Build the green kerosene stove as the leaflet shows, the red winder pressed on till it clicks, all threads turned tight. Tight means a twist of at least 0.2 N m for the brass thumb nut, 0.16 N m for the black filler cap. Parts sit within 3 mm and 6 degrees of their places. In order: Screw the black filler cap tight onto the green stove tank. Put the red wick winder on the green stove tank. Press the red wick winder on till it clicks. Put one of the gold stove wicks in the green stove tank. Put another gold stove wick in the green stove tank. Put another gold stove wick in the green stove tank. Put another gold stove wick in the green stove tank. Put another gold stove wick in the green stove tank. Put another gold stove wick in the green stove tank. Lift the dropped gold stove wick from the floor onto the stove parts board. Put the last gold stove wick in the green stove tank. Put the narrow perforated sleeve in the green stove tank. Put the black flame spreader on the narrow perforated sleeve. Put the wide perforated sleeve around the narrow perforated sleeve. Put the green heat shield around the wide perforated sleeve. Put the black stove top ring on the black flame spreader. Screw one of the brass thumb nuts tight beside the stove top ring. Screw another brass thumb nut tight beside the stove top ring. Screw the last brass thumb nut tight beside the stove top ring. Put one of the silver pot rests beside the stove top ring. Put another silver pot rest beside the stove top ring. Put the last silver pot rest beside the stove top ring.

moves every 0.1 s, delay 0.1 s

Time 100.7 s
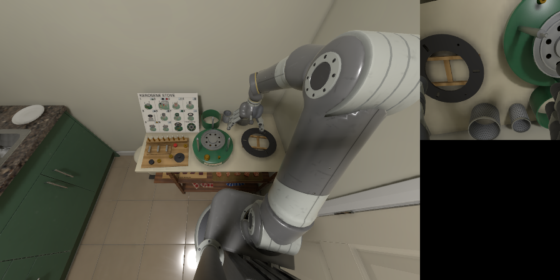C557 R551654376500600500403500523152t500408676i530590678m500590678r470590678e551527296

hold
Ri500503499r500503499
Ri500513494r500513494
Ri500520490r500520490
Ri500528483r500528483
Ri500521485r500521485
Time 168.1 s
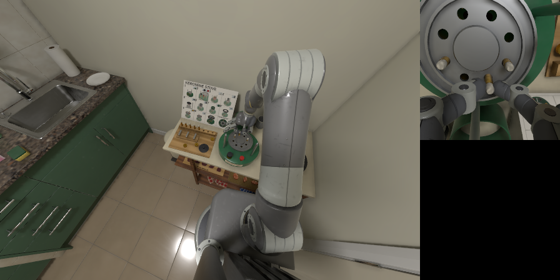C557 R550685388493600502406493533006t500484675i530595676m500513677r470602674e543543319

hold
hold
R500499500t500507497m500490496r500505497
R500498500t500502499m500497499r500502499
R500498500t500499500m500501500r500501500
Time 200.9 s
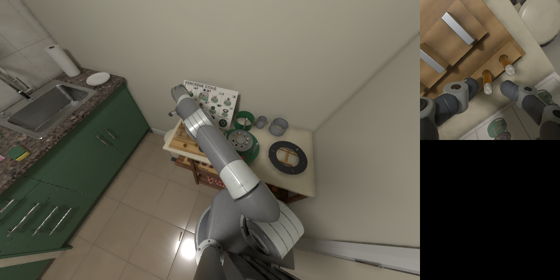C557 R454703425496600506453493588025t500474676i530621661m500523678r470624657e492601334

R501500500500499499500t500503500m500499501r500501499
R500500500500498499500t500503501m500498501
R500500499500497500500m500497501
R500500500500499500500t500504500m500495500
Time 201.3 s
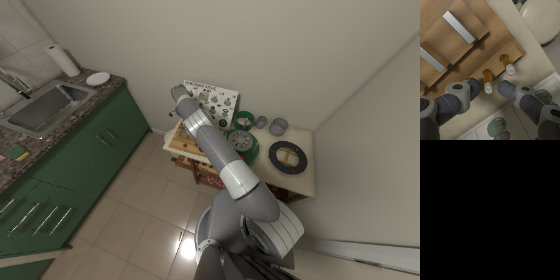C557 R454703425497600506452493587020t500477675i530624657m500520678r470624657e492602334

R501500500500502500500t500505500m500495500
R500500500500503500500t500505500m500495500
R500499500t500505500m500495500
Rt500501500m500499500
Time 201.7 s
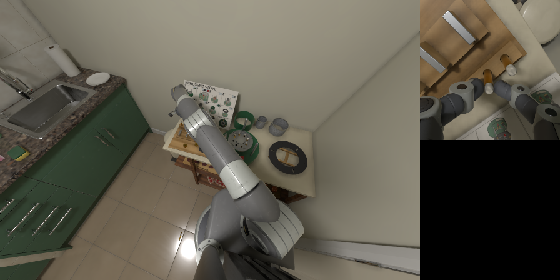C557 R454703425497600506453493588010t500481676i530625657m500514678r470624657e492601334

Rt500503498i500498502m500494497r500498502
Rt500506497i500494505m500488495r500495505
Rt500509496i500493506m500485493r500493506
Ri500492506r500492506
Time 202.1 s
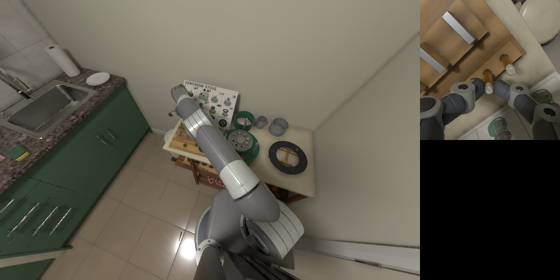C557 R454703425497600506453493588007t500482676i530623659m500513678r470623658e492601334

Rt500509496i500492506r500492506
Rt500509497i500492506r500492506
Ri500492505r500492505
R500498500i500492505r500492505
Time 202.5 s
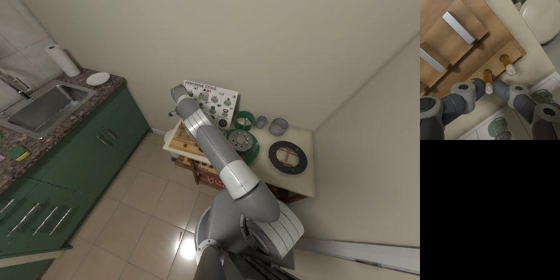C557 R454703425497600506453493588006t500483675i530612667m500512677r470612667e492601334

R500488500i500492505r500492505
R500477500i500492505r500492505
R501470498i500492504r500492504
R505468496500501500500i500493504
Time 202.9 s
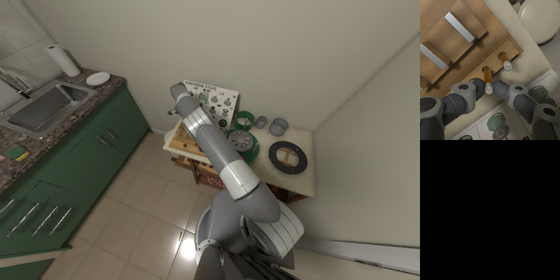C557 R454698425497600506453493588006t500483675i530603672m500512677r470603672e492598333

R516472490500503500500i500494503r500496502
R529477483500506500500r500496502e500454483
R539479476499508500500
R544478472499509500500
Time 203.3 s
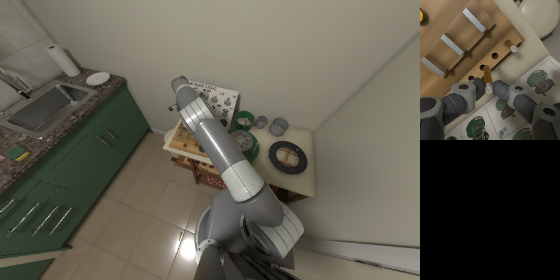C557 R461686420497600507457493590006t500483676i530596676m500512677r470597676e492581328

R548477470499510499500
R550476469499511499500
R550476468499511499500
R551476468499510499500e516461474
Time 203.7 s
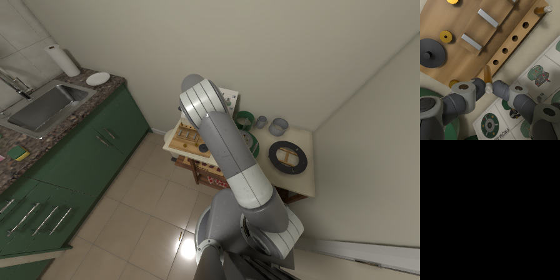C557 R481676407497600507472493596006t500483675i530595676m500512677r470595677e497559318

R551476468499511499500e517465474
R551475468499511499500e520468474
R552475468499511499500e522470474
R552475468499511499500e523472474
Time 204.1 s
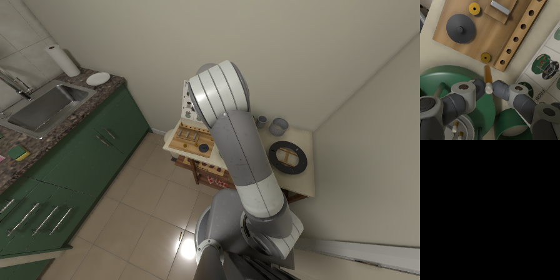C557 R503666393499600507487492599006t500483675i530595676m500512677r470595677e506542306

R551476468499511499500e524475474
R551477469499510500500e526478473
R550486470499510500500
R546498472499510499500
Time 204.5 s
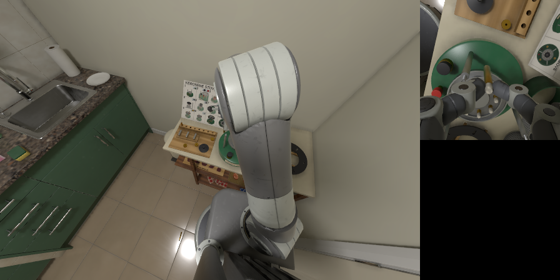C557 R529654377499600508506492600006t500483675i530595676m500512677r470595677e521528290

R536517479499508499500
R525536486499505499500
R514540493499503499500
R506534498
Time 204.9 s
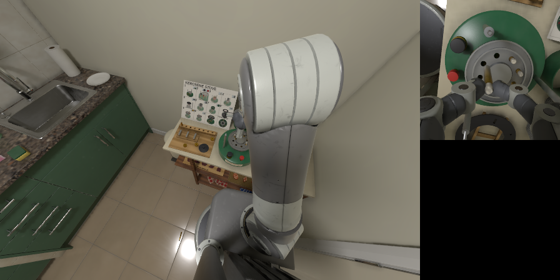C557 R542662369500600507515493599006t500483675i530595676m500512677r470595677e523528292

R502520499
R500507499
hold
hold
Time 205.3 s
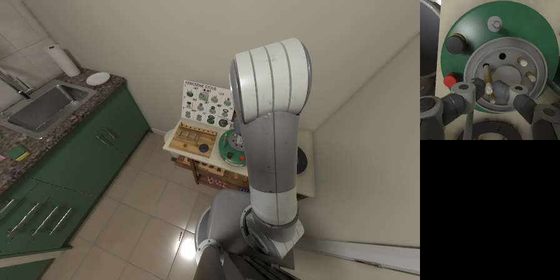C557 R543672368501600506517494598006t500483676i530595676m500512677r470595677e522532298

R500504500
R500508500
R501510500
R501511500
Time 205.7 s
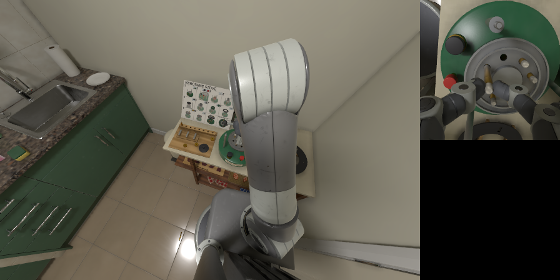C557 R543674368501600506517494598006t500483676i530595676m500512677r470595677e521532299

R500518500
R500525500
R500523500
R500515500e498508511
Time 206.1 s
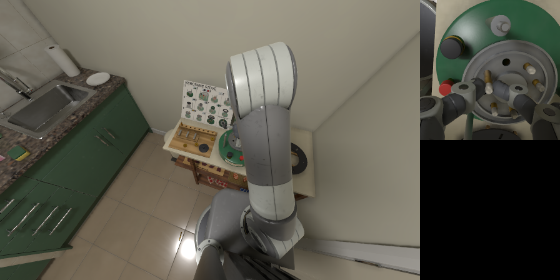C557 R543682368501600506516494598006t500483676i530595676m500512677r470595677e521536305

R500507499e498504506
Re500501502
hold
hold
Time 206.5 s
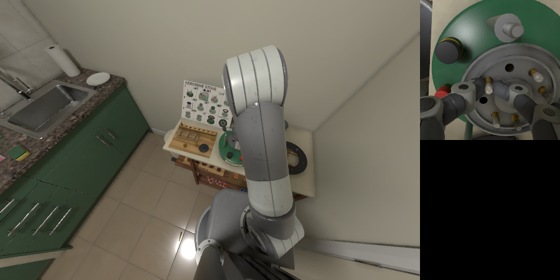C557 R543686368501600506517494598006t500483676i530595676m500512677r470595677e520538308

R500498500t500505498m500494497
Rt500501500m500499500
Rt500498500m500501500
R500499500t500497500m500502500
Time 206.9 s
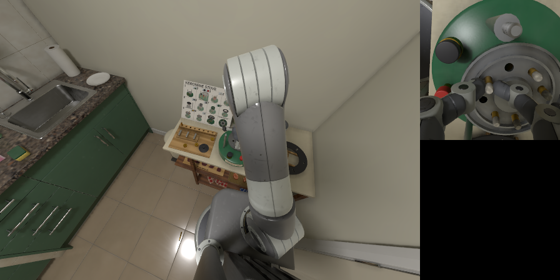C557 R543686368501600507517493598008t500483676i530595676m500513678r470595677e520538308

Rt500496500m500503500
R500497500t500492500i500508496m500509500r500509496
R501487500t500486500i500517491m500515500r500517491
R500474500t500489500i500520488m500513500r500517490
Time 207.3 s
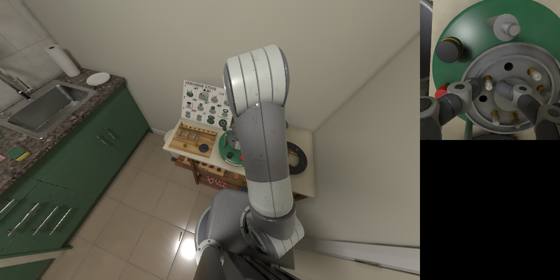C557 R543684368501600507517493598019t500477676i530599675m500519678r470599675e520538307

R500458500i500519487r500514491
R499445500r500512491
R496443502i500509493r500511491
R491449505499500501500m500501500r500506495
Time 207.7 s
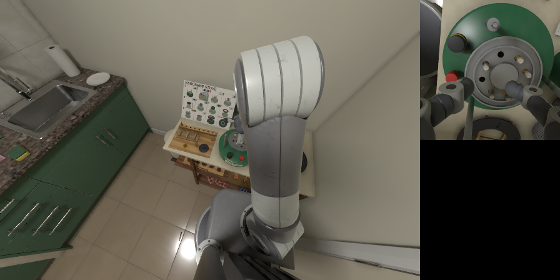C557 R543665368500600507517493598039t500468676i530621661m500530678r470618663e523530295

R481466512i500503497r500505496e497496487
R470485520499501501500r500505496
R458503526500502501500i500503497
R451515529501502501500
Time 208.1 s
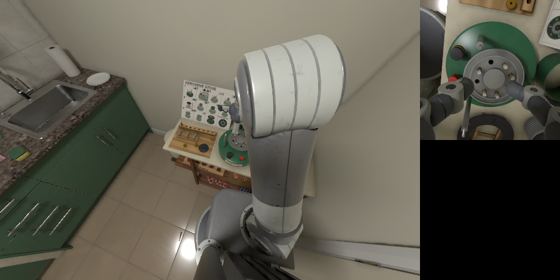C557 R533652375499600507518494598040t500467676i530622660m500530678r470623658e522527288

R449521530501502502500
R449522531501502502500
R449522531501502502500
R449521530501502503500e472529522
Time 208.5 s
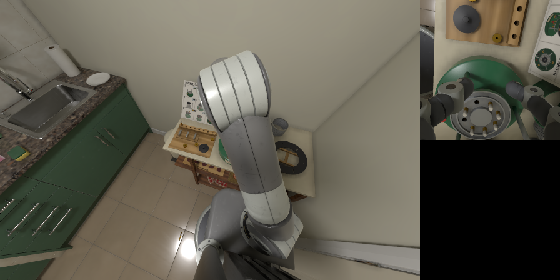C557 R511661388498600507521494598040t500467676i530622659m500531678r470625657e510536299

R450521530502502503500
R449522531502502503500
R449522531502502503500
R450522531502502503500
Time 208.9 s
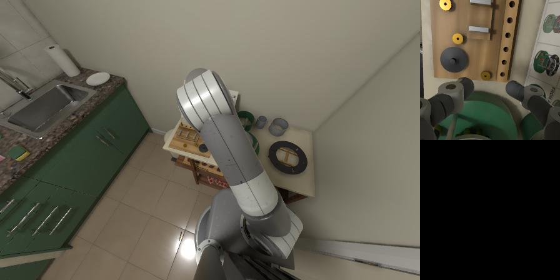C557 R488670401495600508524494597040t500467676i530622659m500531678r470625657e498550309

R449521531501502503500
R449521531501502502500
R449522531502502503500
R450522530502502503500
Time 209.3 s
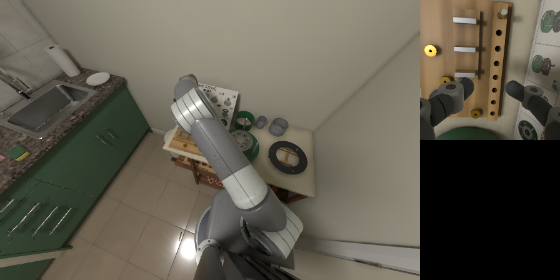C557 R466679414492599509528494596040t500467676i530622659m500531678r470625657e490568319

R457521527502502503500
R463522524502502503500
R475522516
R487523508
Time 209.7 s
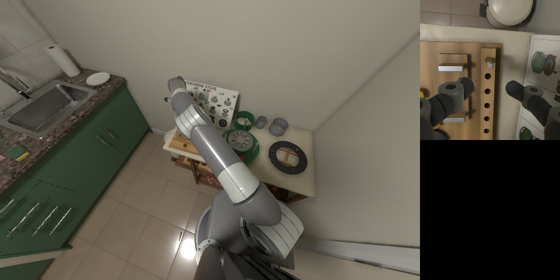C557 R448689425490599510531494595040t500467676i530622659m500531678r470625657e487591328

R496516504
hold
hold
hold
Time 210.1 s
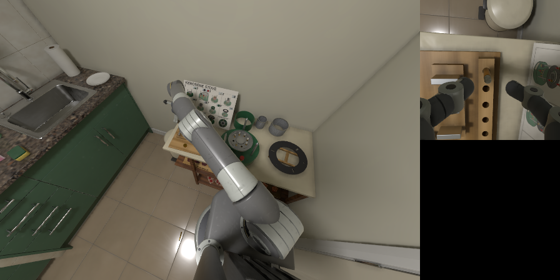C557 R446694427489599511531493595040t500467676i530622659m500531678r470625657e488599331

R500509500t500503500i500502498m500498500
R500517500t500505500m500495500
R500521500t500505500
R500517501t500505500i500503497m500495500
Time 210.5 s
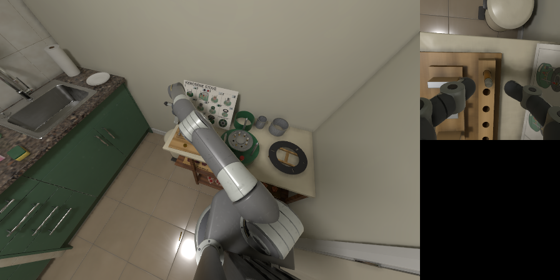C557 R446699427489599511531493595034t500470676i530621660m500528678r470625657e488601331

R501510500t500501500m500499500
R501503500t500503499i500503497m500495499r500498501
Rt500503500i500504496m500497500r500500499
Rt500503499i500503497m500496499r500499500
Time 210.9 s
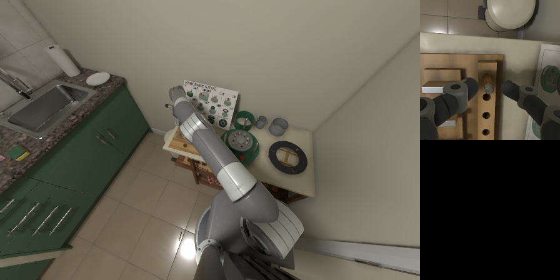C557 R446703427489599511531493595026t500474675i530620661m500523678r470623658e488604332

Rt500502500i500504496m500498500r500502499
R500500500500498500500t500504500m500496500
R500500500500497500500
R501500500500500500500t500504501m500496501
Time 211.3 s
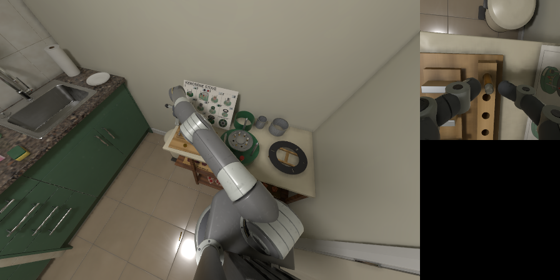C557 R446703427489599511529493595019t500477675i530620661m500520678r470625656e488604332

R500499500500503500500t500504500m500496500
R500499500t500504500m500495500
Rt500505500m500495500
Rt500504500m500495500
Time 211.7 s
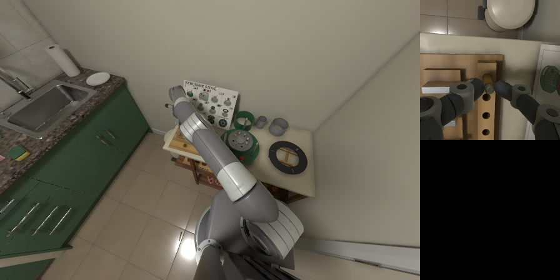C557 R446703427489599511531493595010t500481676i530620661m500515678r470625657e488604332

Rt500499500m500499500
Rt500503498i500504497m500494497r500499501
Rt500506497i500500499m500489495r500495504
Rt500509496i500495504m500486494r500491508
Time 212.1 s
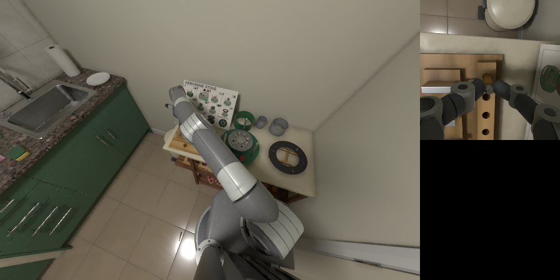C557 R446703427489599511531493595007t500482676i530621660m500513678r470624657e488604332

Ri500492506
Rt500509497i500492506r500492506
Ri500492506r500492506
R500498500i500492505r500492506
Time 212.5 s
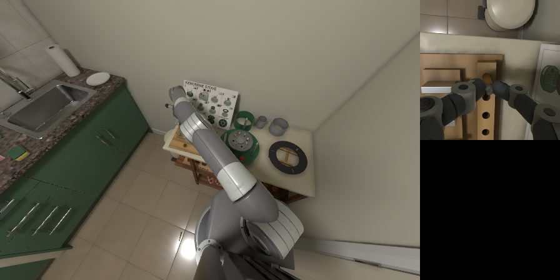C557 R446703427489599511531493595006t500483675i530613667m500512677r470614666e488604332

R500488500i500492505r500492505e497494497
R500476499i500493504r500496502e496486495
R500464499i500493504r500499501
R501456499r500496502
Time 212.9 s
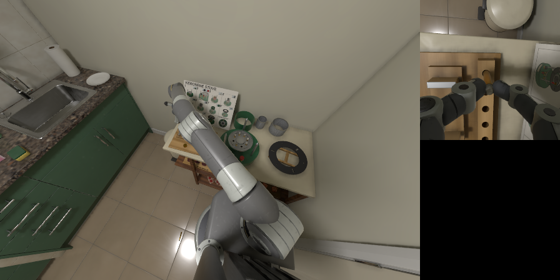C557 R446696427489599511531493595006t500483675i530604672m500512677r470606671e487601331

R507453496
R515457491i500497501r500498501
R527469484499501500500r500497501
R536482479
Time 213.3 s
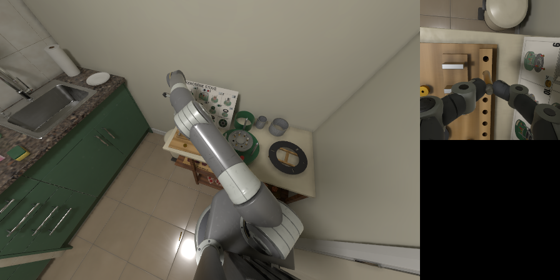C557 R450677424489599512531492595006t500483675i530598675m500512677r470603673e488585327

R544488475499502500500i500497501r500496502e506455478
R550488470i500497501r500496502
R554487468500502499500
R557487468
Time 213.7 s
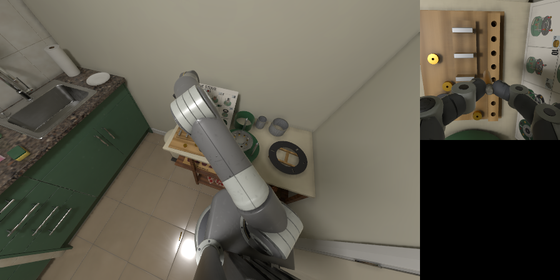C557 R473671411488599512534493594006t500483675i530595676m500512677r470597675e493559314

R557487468499502499500r500498501
R556488468
R556488468499502499500e524470481
R556487468e524473480
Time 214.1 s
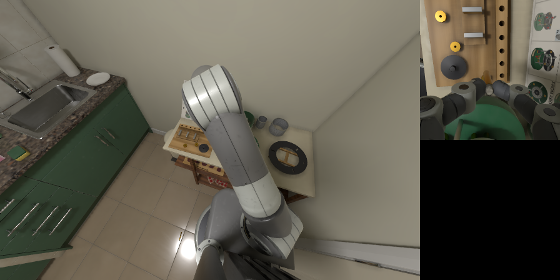C557 R495666398489599512536492593006t500483675i530595676m500512677r470596676e502546307

R556487468499502499500e526475481
R556488469e528477481
R557487469499502500500e529479481
R557487469
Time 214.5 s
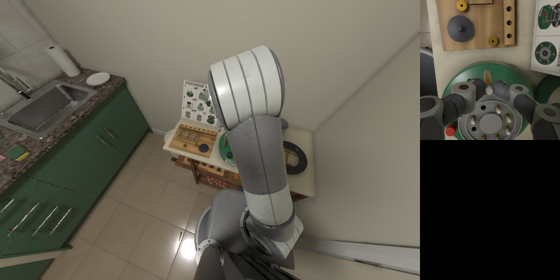C557 R519660383489599512538493592006t500483675i530595676m500512677r470596676e514534298

R556490469499502499500
R555495470
R548507474499501499500
R537524480499501499500
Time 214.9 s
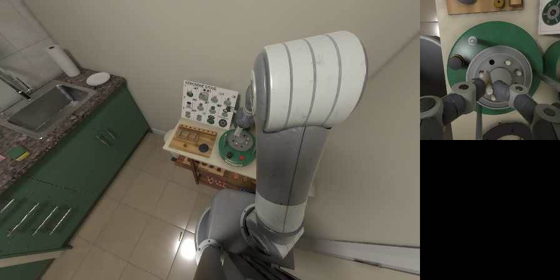C557 R543657370489599513541493591006t500483675i530595676m500512677r470596676e527526289

R523534488
R511533495
R504522498
R502509499
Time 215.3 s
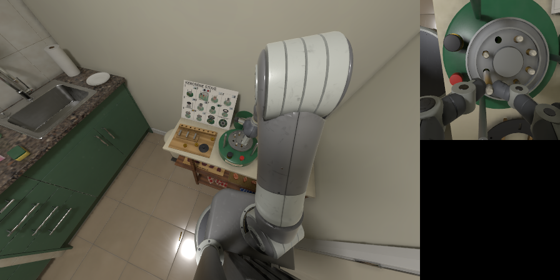C557 R552671365490599511541494591006t500483675i530595676m500512677r470596676e530529297

hold
hold
hold
R500504500
R500508500
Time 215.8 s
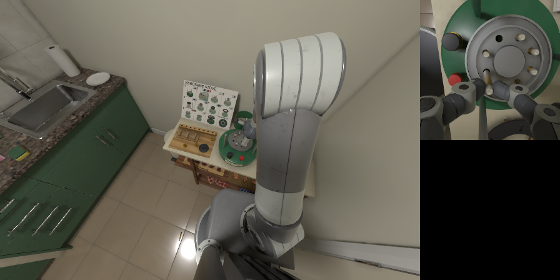C557 R552672365490599512541493591006t500483675i530595676m500512677r470596676e530529298

R500510500500501500500e495505508
R500511500
R499519500
R500526500
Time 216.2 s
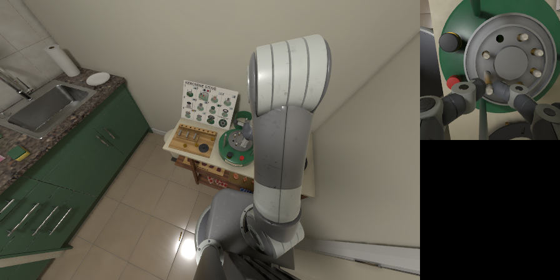C557 R552676365490599512542493591006t500483675i530595676m500512677r470596676e529532301

R500523500
R500515500
R500507499
hold
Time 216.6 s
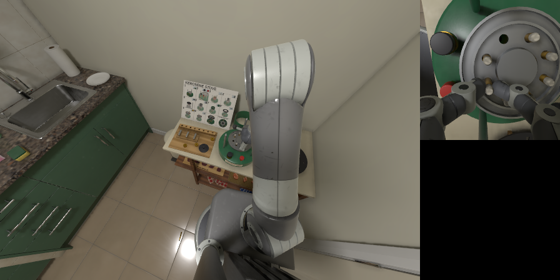C557 R552686365490599511542494591006t500483675i530595676m500512677r470596676e529536308

hold
R500499500t500506498m500490496
R500498500t500502499m500497499
Rt500499500m500501500
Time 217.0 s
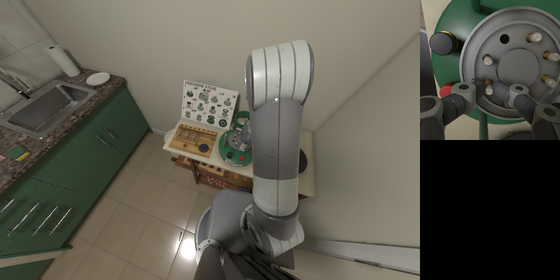C557 R552686365490599512542493591006t500483675i530595676m500512678r470596676e530536309

Rt500498500m500502500
Rt500497500m500503500
R500498500t500496500m500504500
R500487500t500496500i500514493m500505500r500514492
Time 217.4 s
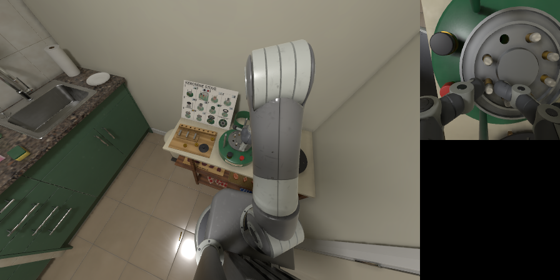C557 R552685365490599512542493590013t500480675i530595676m500516678r470596676e530536308

R500475500500500499500i500520489r500520488
R499467500496500497500i500520488m500503500r500522486
R499464501492500494500i500516489r500516489
R499467502492500493500i500511491r500510492
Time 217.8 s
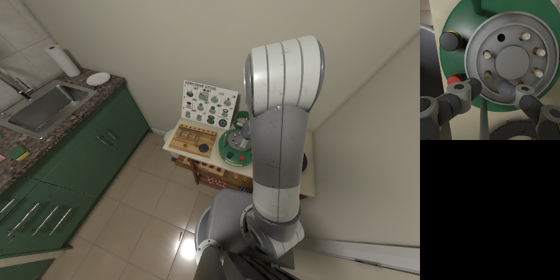C557 R551674365493599508542495591019t500478676i530615665m500520678r470617664e527532302

R500474501493500494500i500507494
R501485501r500503497
R500495501498500499500i500502498
Rr500504497
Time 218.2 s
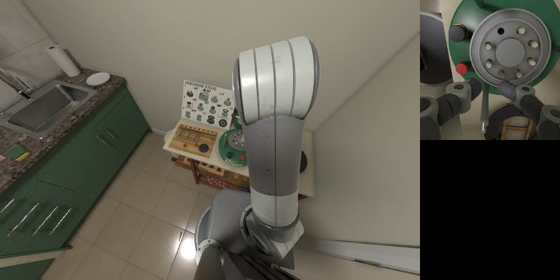C557 R552665365500600501542499591020t500477676i530624658m500521678r470622660e523530296

Rr500504496
Rt500499500m500501500
Rt500490504m500510503
Rt500467508m500532507
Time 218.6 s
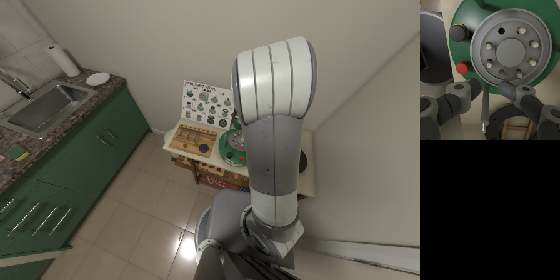C557 R551665365500600500542500591021t500477676i530624657m500521678r470625656e522531296

Rt500445504m500554503r500500501
Rt500444498m500555497
Rt500457492m500540493
Rt500477494
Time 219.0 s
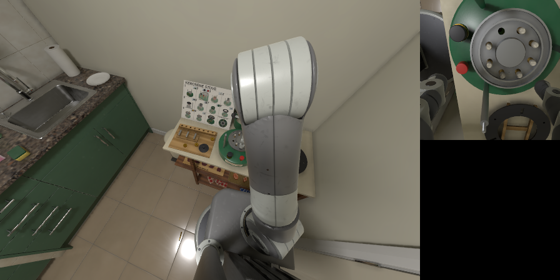C557 R551665365500600500542500591131t500424681i530624657m500578682r470625657e522531296

Rt500489496
Rt500495498m500502499
R500498500500498500500t500502499m500496500
R500486500500491500500t500510499m500488500e503495491
